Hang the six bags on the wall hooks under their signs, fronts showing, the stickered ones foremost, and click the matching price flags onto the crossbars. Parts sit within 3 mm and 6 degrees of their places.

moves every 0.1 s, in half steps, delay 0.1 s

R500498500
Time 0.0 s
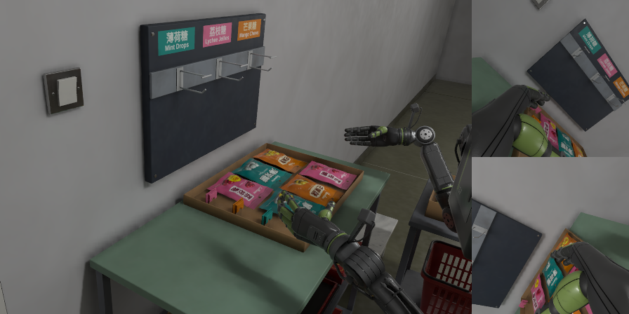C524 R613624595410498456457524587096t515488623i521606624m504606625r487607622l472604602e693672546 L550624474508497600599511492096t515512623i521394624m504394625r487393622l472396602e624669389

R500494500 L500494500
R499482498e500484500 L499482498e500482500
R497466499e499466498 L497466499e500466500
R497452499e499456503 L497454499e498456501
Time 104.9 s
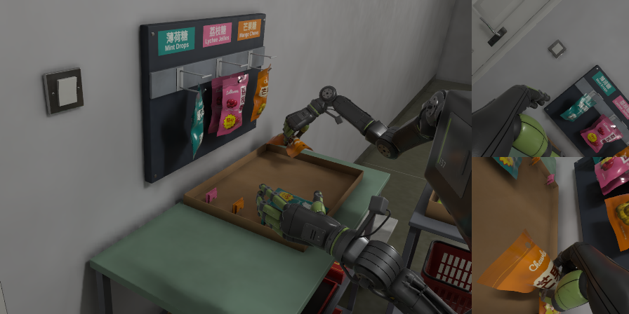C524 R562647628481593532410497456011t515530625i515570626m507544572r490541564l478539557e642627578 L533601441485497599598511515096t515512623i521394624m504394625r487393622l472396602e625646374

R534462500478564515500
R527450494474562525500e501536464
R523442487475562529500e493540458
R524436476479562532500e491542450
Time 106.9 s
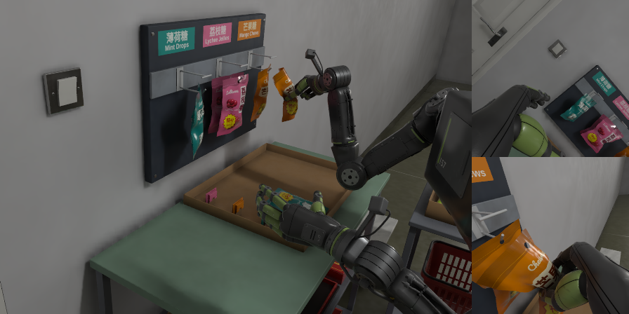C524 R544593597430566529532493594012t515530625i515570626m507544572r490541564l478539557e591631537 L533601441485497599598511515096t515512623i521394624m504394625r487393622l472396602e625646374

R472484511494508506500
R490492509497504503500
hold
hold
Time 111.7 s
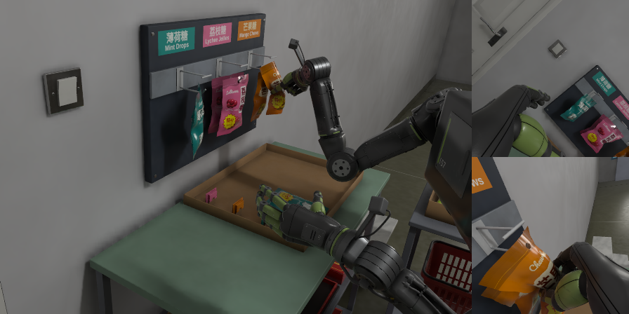C524 R537591600432564536545498589012t515530625i515570626m507544572r490541564l478539557e587627536 L533601441485497599598511515096t515512623i521394624m504394625r487393622l472396602e625646374

R490510507
R492510509
R494508506501500502500
R491508505e507504510
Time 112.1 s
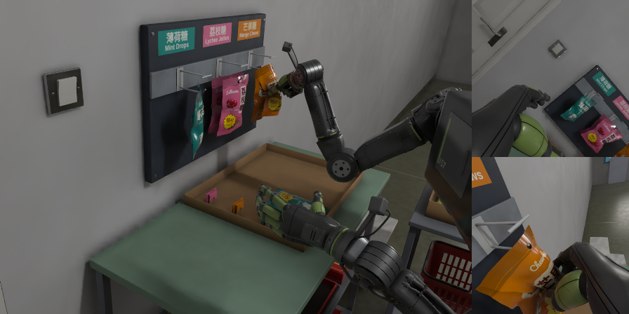C524 R534593601434564539548497588012t515530625i515570626m507544572r490541564l478539557e587627536 L533601441485497599598511515096t515512623i521394624m504394625r487393622l472396602e625646374

R491508505501502502500e510504518
R490508507501502504500e508504518
R486508509502502506500e509504514
R482508510502502508500e505502509
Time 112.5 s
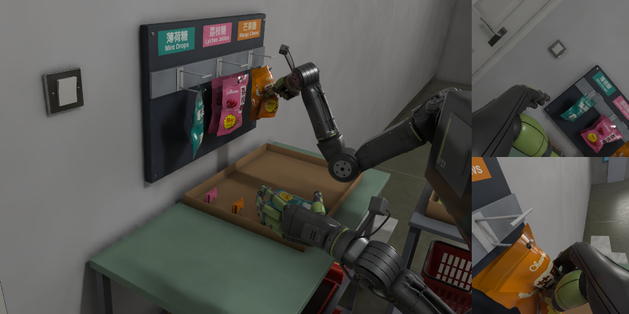C524 R532595603433563540549498587012t515530625i515570626m507544572r490541564l478539557e589628539 L533601441485497599598511515096t515512623i521394624m504394625r487393622l472396602e625646374

R480506510502504508500e506502513
R483506507502504508500e505500511
R489502505502502506500
R497498503501500504500
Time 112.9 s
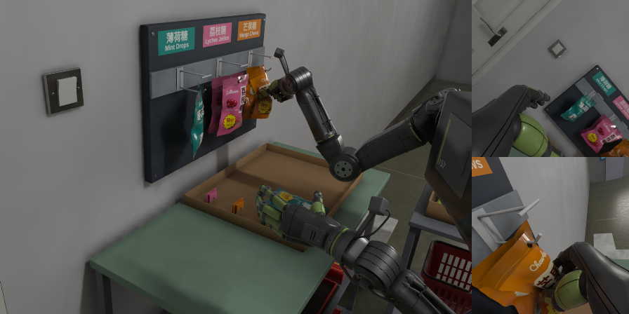C524 R527598605431559542552499586012t515530625i515570626m507544572r490541564l478539557e591629541 L533601441485497599598511515096t515512623i521394624m504394625r487393622l472396602e625646374

R502498499
hold
hold
hold
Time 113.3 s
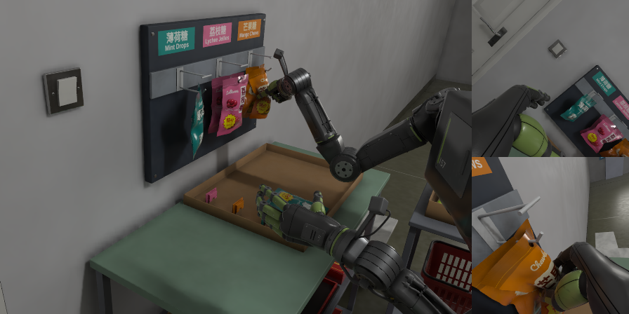C524 R526598605430557543552499586012t515530625i515570626m507544572r490541564l478539557e591629541 L533601441485497599598511515096t515512623i521394624m504394625r487393622l472396602e625646374

hold
hold
hold
hold
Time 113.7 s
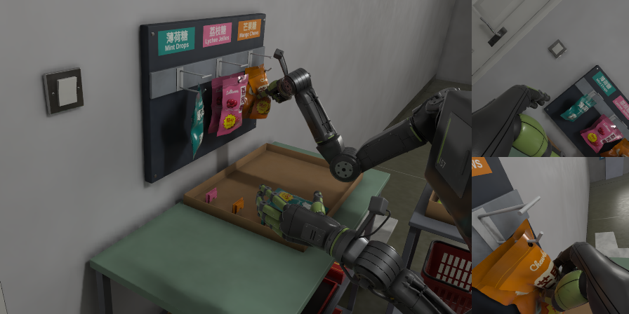C524 R526598605430557543552499586012t515530625i515570626m507544572r490541564l478539557e591629541 L533601441485497599598511515096t515512623i521394624m504394625r487393622l472396602e625646374

hold
hold
hold
hold
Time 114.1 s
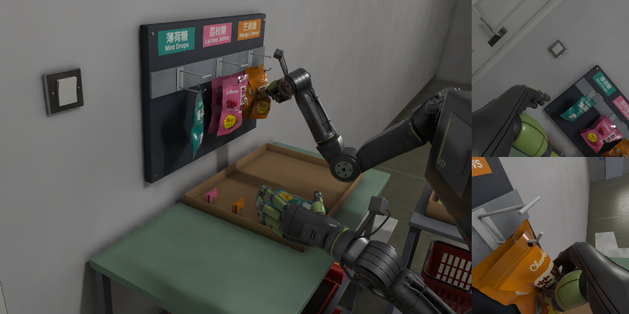C524 R526598605430557543552499586012t515530625i515570626m507544572r490541564l478539557e591629541 L533601441485497599598511515096t515512623i521394624m504394625r487393622l472396602e625646374

hold
hold
hold
hold
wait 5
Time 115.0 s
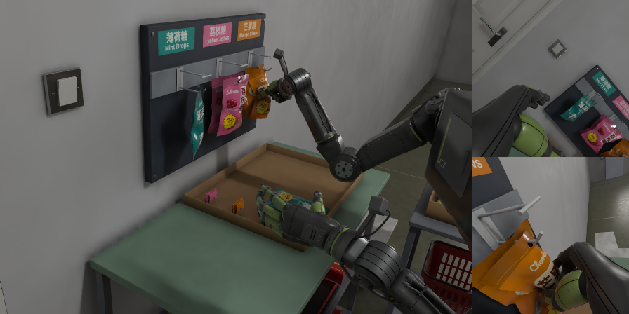C524 R526598605430557543552499586012t515530625i515570626m507544572r490541564l478539557e591629541 L533601441485497599598511515096t515512623i521394624m504394625r487393622l472396602e625646374

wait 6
Rl500500501
Rt500493501i499506501r500500501
Rt500474502i499522502m499500502r500500502
R502498499t500461499i500532499l501500501
Rt500466497i501527496
Rm500500501
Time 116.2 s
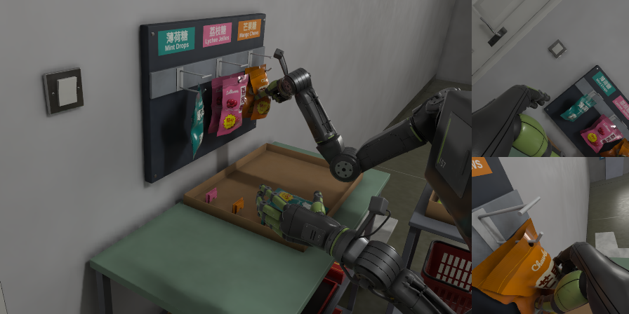C524 R526598605430557543552499586055t515500626i515597626m506544574r490541566l479539559e591629541 L533601441485497599598511515096t515512623i521394624m504394625r487393622l472396602e625646374

Rl500500501
hold
hold
hold
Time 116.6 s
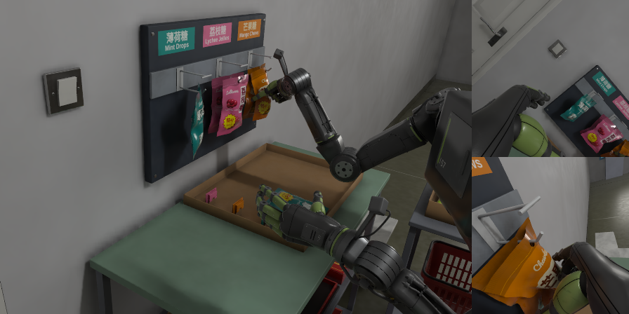C524 R526598605430557543552499586070t515488623i515603625m506544574r490541566l479539560e591629541 L533601441485497599598511515096t515512623i521394624m504394625r487393622l472396602e625646374

hold
hold
hold
hold
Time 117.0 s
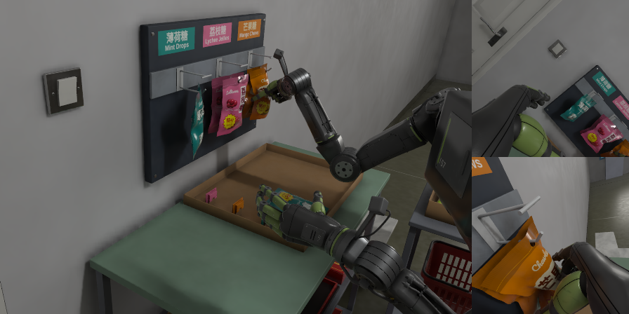C524 R526598605430557543552499586070t515488623i515603625m506544574r490541566l479539560e591629541 L533601441485497599598511515096t515512623i521394624m504394625r487393622l472396602e625646374

hold
hold
hold
hold
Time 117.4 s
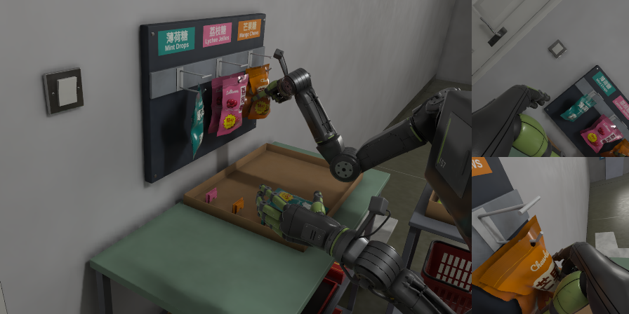C524 R526598605430557543552499586070t515488623i515603625m506544574r490541566l479539560e591629541 L533601441485497599598511515096t515512623i521394624m504394625r487393622l472396602e625646374

hold
hold
hold
hold
